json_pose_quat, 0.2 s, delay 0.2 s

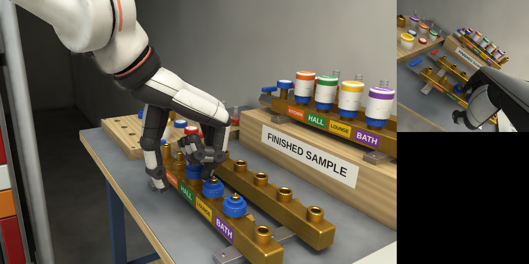R 477 -274 938, 0 0 -100, 98 -19 0, 36, tips 21 28 176, 20 110 178, 9 62 105, -14 57 93, -30 56 84. Base. Camera 153 -672 1202, 62 70 -34, 75 -66 2
{"arm": {"position": [0.477, -0.274, 0.938], "rotation": [0.001, 0.772, 0.635, 0.001], "gripper": 0.036, "thumb": [0.021, 0.028, 0.176], "index": [0.020, 0.110, 0.178], "middle": [0.009, 0.062, 0.105], "ring": [-0.014, 0.057, 0.093], "little": [-0.030, 0.056, 0.084]}, "base": [0.000, 0.000, 0.000]}

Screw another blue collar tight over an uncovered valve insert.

{"arm": {"position": [0.457, -0.235, 0.938], "rotation": [-0.001, 0.772, 0.635, -0.001], "gripper": 0.033, "index": [0.022, 0.103, 0.178], "middle": [0.009, 0.062, 0.104], "little": [-0.031, 0.056, 0.083]}}
